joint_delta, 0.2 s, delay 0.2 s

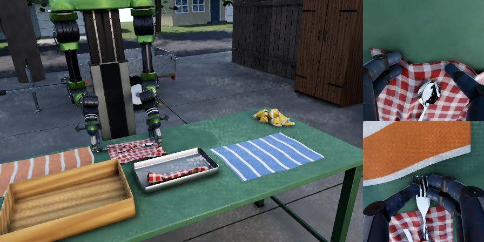R joints -8 -10 114 -13 -66 -160, 458 -194 22, -1 0 -100, -98 20 1, 10, tips 0 -14 144, 12 15 146, -12 11 146. L joints -17 0 102 -15 -65 -157, 517 112 17, 0 0 -100, 100 7 0, 65, tips 0 42 146, 12 -41 146, -12 -41 146. Torso joints 638. Base. Camera 1791 -231 673, -86 33 -39, 38 92 -5

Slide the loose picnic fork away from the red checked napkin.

R518497510511496480490t500504498i500496499m500496498 L501501494501499499502t500501500i500500501m500500500 B500500500
